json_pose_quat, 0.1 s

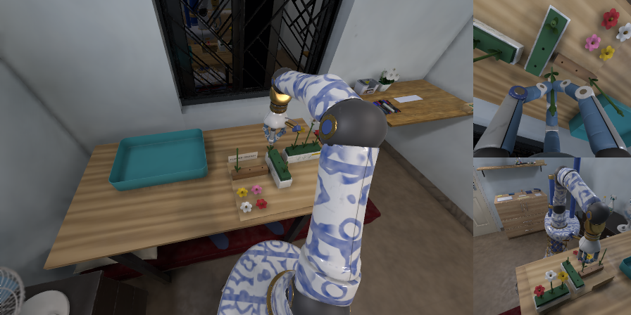R 581 62 199, 0 0 -100, -30 96 0, 1, tips 0 -8 146, 8 4 146, -8 4 146. Base. Camera 18 158 717, 66 6 -75, 9 -100 0
{"arm": {"position": [0.581, 0.062, 0.199], "rotation": [0.001, 0.150, -0.989, -0.002], "gripper": 0.001, "thumb": [0.000, -0.008, 0.146], "index": [0.008, 0.004, 0.146], "middle": [-0.008, 0.004, 0.146]}, "base": [0.000, 0.000, 0.000]}

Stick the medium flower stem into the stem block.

{"arm": {"position": [0.596, 0.050, 0.210], "rotation": [0.001, 0.223, -0.975, -0.001], "gripper": 0.000, "thumb": [0.000, -0.001, 0.142], "index": [-0.003, -0.001, 0.140], "middle": [0.003, -0.002, 0.140]}}
